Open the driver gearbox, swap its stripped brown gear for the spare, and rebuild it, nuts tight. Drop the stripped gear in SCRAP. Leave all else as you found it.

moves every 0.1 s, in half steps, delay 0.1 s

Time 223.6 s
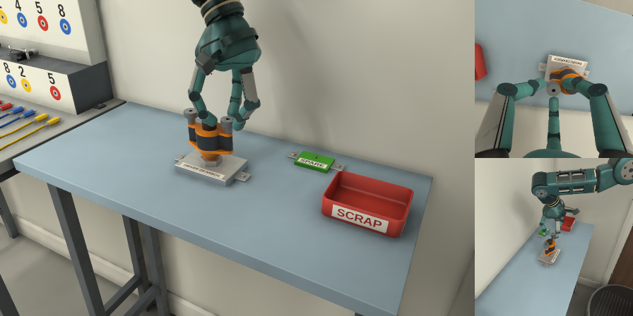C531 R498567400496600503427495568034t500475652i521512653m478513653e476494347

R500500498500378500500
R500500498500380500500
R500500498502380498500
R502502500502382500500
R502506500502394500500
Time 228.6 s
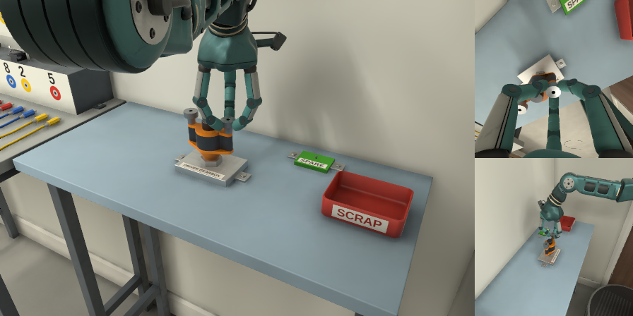C531 R498569400499600495493495400019t500481652i514508652m484509652e477509323

Ri479491488m522491487
Rt500512495i484493492m517493492
Rt500504499i494498498m506498498
R498498498500494498500t500499500i501500500m499500500
R498498500500476498500
R500496500500456498500t500499499i501501499m498501499
R502492498502424498500t500498499i501501499
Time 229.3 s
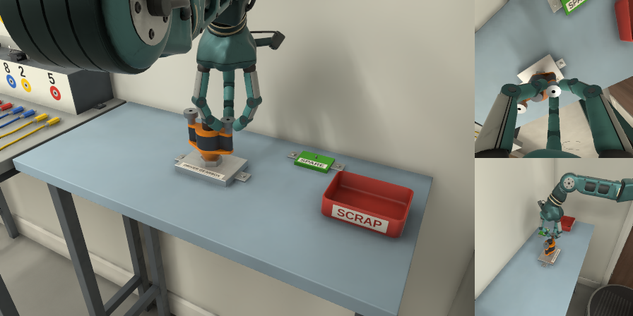C531 R498568400499600495500495400023t500479653i516509653m483510653e477509323

R502488500502396500500t500496500i504503499m496502500
R502492502500382500500t500495500i505503499m496502500
R500496502500380500500t500497500i504502500
R500500502500378500500t500500501
R500500502500380500500t500501500
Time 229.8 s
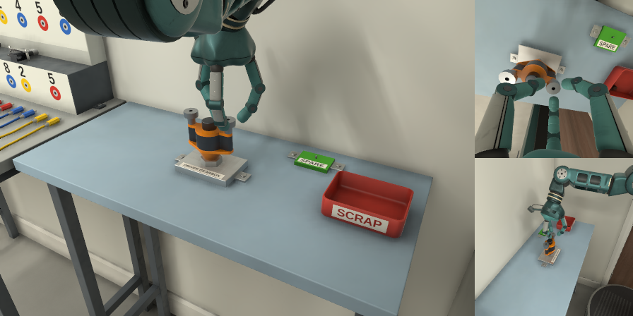C531 R498567400504600497578495438033t500474652i521512652m479512652e484504330

R500498500500380502500t500501500
R500498500500378502500
R500498500500378500500
R498500500500378500500
R498500500500380500500
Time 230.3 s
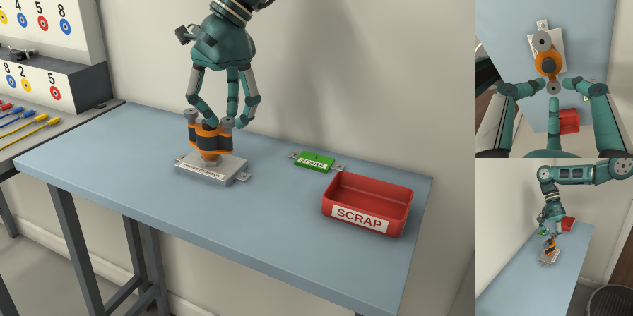C531 R498567400504600502591495541033t500475652i522512652m478512652e489492347

R498498500500378500500
R498500498500378500500
R498500498500378500500
R500500498500378500500
R500500500500380498500
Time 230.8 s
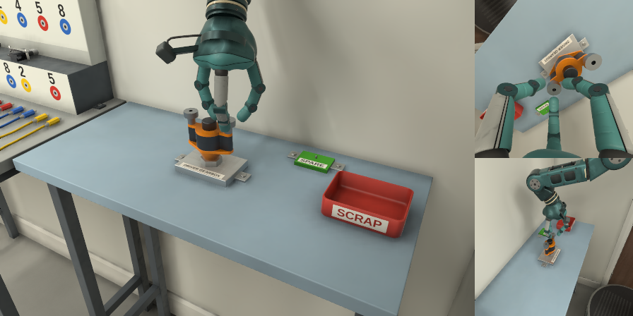C531 R498567400500600505505495600033t500475652i522512652m478512652e484485355

R500500500500380498500
R500500500500380498500
R500500498500378498500
R500500498500378500500
R500500498500378500500
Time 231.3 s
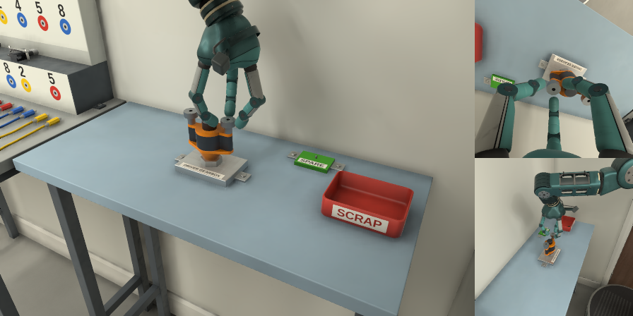C531 R498567400496600502414495551033t500475652i522512652m478512652e475497344

R500502498500380500500
R500502498502380498500
R500502500502382500500
R502506500502394500500
R502510500502410500500
